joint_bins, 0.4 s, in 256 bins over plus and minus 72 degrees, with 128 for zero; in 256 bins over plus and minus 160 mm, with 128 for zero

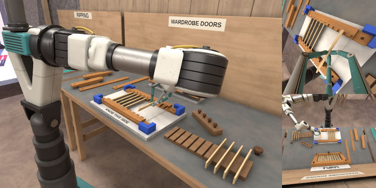R joints 83 92 -100 110 -62 55 -73, 419 -294 95, 14 56 -82, -20 -79 -58, 5, tips 0 -11 200, 7 4 199, -7 4 199. Torso joints 320. Base. Camera -351 -692 549, 77 47 -42, 53 -85 0

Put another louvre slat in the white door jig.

120 119 125 129 137 110 121 0 128 128 128 128 128 128 128 128 128 128 128 128 128
